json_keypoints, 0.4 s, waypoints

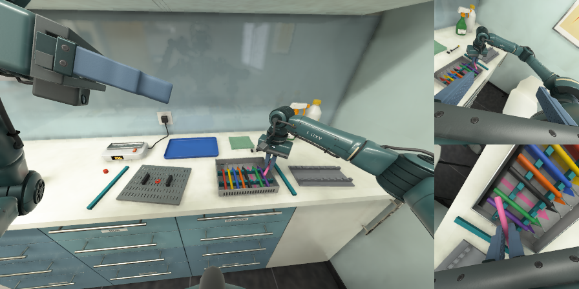R 547 -221 77, -1 0 -100, 57 82 0, 8. L 326 73 418, 21 -89 -41, -90 -33 27, 110. Base. Head -1 34. Camera 118 -2 469, 83 -2 -55, -3 -100 0
{"right": {"points": [547.9, -220.4, 197.4, 539.4, -232.2, 77.5, 555.3, -209.2, 77.4]}, "left": {"points": [301.5, 179.4, 467.5, 267.3, 51.3, 435.2, 384.9, 94.6, 400.6]}, "base": [0.0, 0.0, 0.000], "head": [-0.026, 0.587]}

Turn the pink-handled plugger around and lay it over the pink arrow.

{"right": {"points": [544.3, -169.7, 183.7, 543.5, -179.8, 63.7, 543.8, -159.8, 63.7]}, "left": {"points": [301.3, 179.3, 467.6, 267.1, 51.2, 435.3, 384.7, 94.4, 400.7]}, "base": [-0.1, 0.1, 0.000], "head": [-0.023, 0.585]}
